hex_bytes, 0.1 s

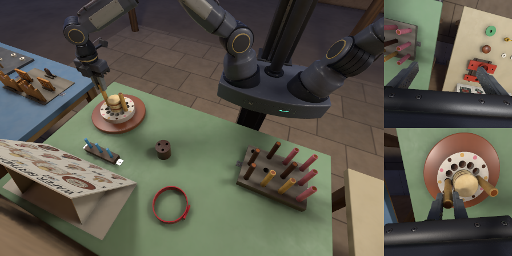R -359 509 615, 0 100 0, 94 0 -33, 17. L 582 354 231, 0 100 0, 96 0 -28, 110. Base. Camera 659, 2 78 62, 100 -3 0

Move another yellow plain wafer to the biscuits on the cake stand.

804803835800800800DC7800800800800800800000800800800
